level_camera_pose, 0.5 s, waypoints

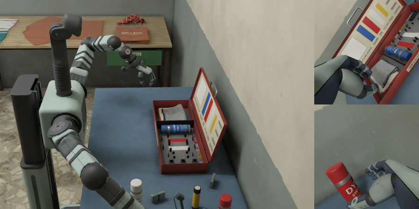R 239 1034 937, 62 30 72, 76 1 -66, 71, tips 13 -3 105, 18 80 105, 3 81 105, -11 81 103. L -28 907 1707, 9 100 -1, -99 9 9, 23, tips 13 -21 104, 18 -57 105, 3 -57 105, -11 -57 103. Base. Camera 1132, 1 52 86, 100 -3 0
R560758484562530572576501434071t500500500i500500500m500500500r500500500 L493727677509600499401509509023t500500500i500500500m500500500r500500500 B500500500

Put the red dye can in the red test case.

R567763492562530572575501434071 Li500499500
